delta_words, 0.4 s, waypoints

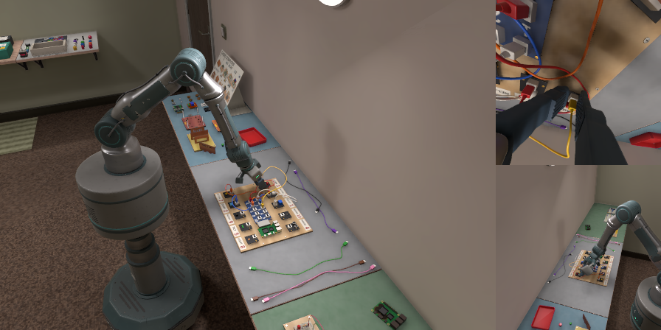R 22 1029 1293, 33 89 32, -54 -10 83, 17. Base. Camera 1063, -2 58 81, 100 3 0

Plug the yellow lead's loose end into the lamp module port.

R left 2 up 4 near 1 tipaway 0 open 6 B500500500
